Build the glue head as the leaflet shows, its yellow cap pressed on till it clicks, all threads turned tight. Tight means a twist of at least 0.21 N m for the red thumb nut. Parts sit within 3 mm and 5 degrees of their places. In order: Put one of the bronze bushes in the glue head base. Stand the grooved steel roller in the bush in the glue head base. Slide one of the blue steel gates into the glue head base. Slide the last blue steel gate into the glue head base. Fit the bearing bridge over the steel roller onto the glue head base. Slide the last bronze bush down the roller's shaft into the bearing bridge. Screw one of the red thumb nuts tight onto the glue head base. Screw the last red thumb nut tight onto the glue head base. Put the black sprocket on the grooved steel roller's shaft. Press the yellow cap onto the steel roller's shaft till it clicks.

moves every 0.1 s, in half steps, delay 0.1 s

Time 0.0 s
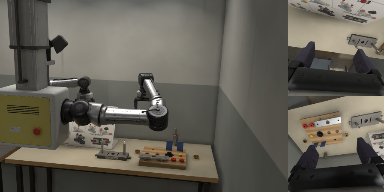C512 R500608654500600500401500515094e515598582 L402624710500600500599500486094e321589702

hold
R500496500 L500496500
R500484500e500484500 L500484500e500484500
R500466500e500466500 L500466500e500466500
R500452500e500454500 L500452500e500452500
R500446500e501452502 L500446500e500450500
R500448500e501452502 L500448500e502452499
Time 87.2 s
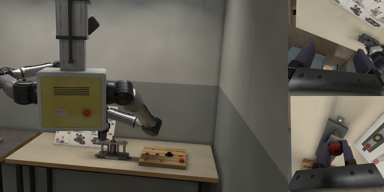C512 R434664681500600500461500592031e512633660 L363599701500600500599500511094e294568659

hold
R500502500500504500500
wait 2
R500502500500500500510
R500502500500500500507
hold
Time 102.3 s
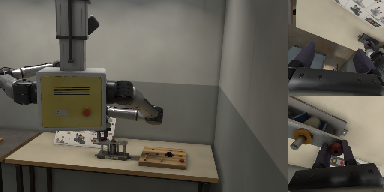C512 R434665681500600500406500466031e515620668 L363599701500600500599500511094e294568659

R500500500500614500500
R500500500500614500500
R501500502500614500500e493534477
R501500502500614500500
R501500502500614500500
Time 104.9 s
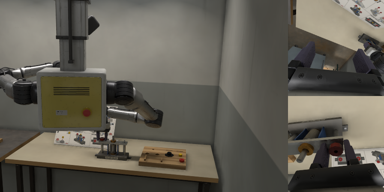C512 R434665681500600500400500507038e515623667 L363599702500600500599500511094e294568660

R500500500500388500500
R500500500500386500500e502464521
R500498500500386500500
R500498500500386500500
R500500500500388500500
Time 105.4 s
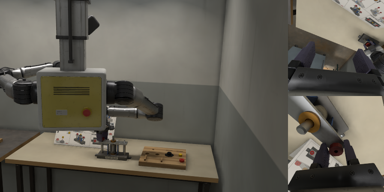C512 R434665681500600500450500414038e515615672 L363599702500600500599500511094e294568660

R500500500500386500500
R500500500500386500500
R500500500500386500500e497464520
R500500500500386500500
R500498500500386500500
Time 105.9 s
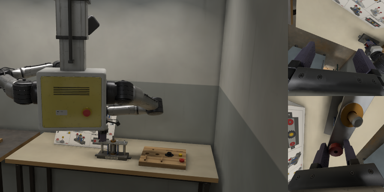C512 R434665681500600500546500411038e515607676 L363600701500600500599500511094e294568660

R500500500500386500500
R500500500500386500500
R500500500500388500500
R500500500500386500500
R500500500500386500500
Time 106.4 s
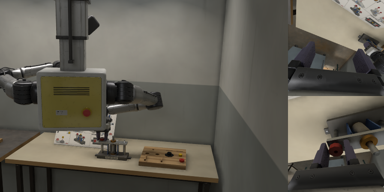C512 R434665681500600500598500482038e514599680 L363599702500600500599500511094e294568660

R500500500500386500500e489468514
R500498500500386500500
R500498500500386500500
R500500500500394500500
R500500500500432500500
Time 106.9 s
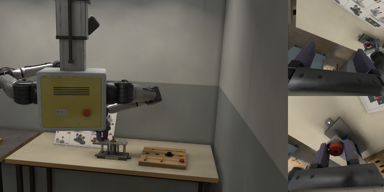C512 R434665681500600500560500580038e511592683 L363599702500600500599500511094e294568660

R498500501500472500500
hold
hold
R502500499500502500482
hold
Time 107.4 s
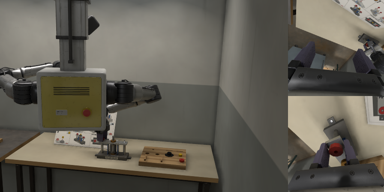C512 R434665681500600500542500591038e510590684 L363599701500600500599500511094e294568660

R500500500500500500500
hold
hold
hold
R500500500500508500500
R500500500500544500500
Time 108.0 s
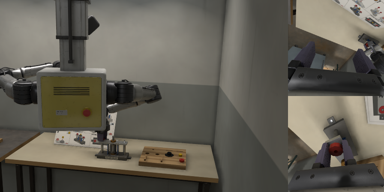C512 R434665681500600500542500591031e511590684 L363599701500600500599500511094e294568660

R500500500500586500500
R498500501500610500500e509524491
R498500501500614500500
R500500500500612500500
R500500500500614500500
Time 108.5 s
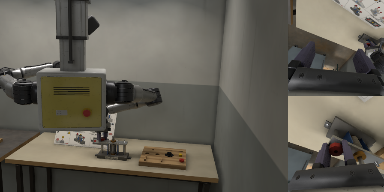C512 R434665681500600500591500542031e512595682 L363600701500600500599500511094e294568660

R500500500500614500500
R500500500500614500500
R501500502500614500500
R501500502500614500500e504526487
R501500502500614500500
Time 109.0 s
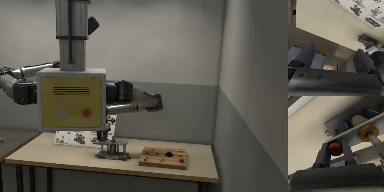C512 R434665681500600500584500446031e514603678 L363599701500600500599500511094e294568660

R501500502500614500500
R501500502500614500500
R500500500500614500500
R500500500500614500500e502526486
R500500500500614500500
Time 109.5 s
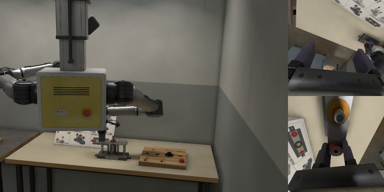C512 R434665681500600500499500400031e515611674 L363599701500600500599500511094e294568660

R500500500500612500500
R500500500500614500500
R500500500500614500500
R500500500500614500500
R500500500500614500500e497528481
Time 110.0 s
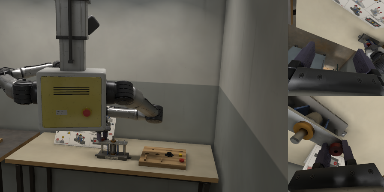C512 R434665681500600500414500448031e515619670 L363599701500600500599500511094e294568660

R500500500500614500500
R500500500500614500500
R500500500500614500500
R500500500500614500500
R500500500500614500500e490534476
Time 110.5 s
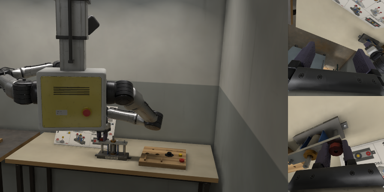C512 R434665681500600500410500544031e514627664 L363599701500600500599500511094e294568660

R500500500500614500500
R500500500500606500500
R500500500500568500500
R500500500500528500500
hold
